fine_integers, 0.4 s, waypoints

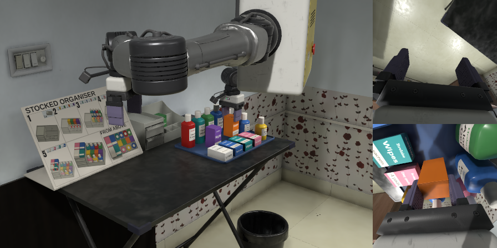R 242 -472 854, -1 0 -100, 92 -39 -1, 49. L 331 342 1109, 0 0 -100, 0 -100 0, 94. Base. Camera -176 1343 1467, 31 -89 -33, -95 -32 -1
24240,-47152,85448,-26198,-17285,97,4891,33053,34197,110886,-31411,34,14,9392,0,0,0

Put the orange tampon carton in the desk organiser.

28250,-47216,97566,-26195,-17304,85,4667,33057,34178,110883,-31412,32,14,9392,1,1,0
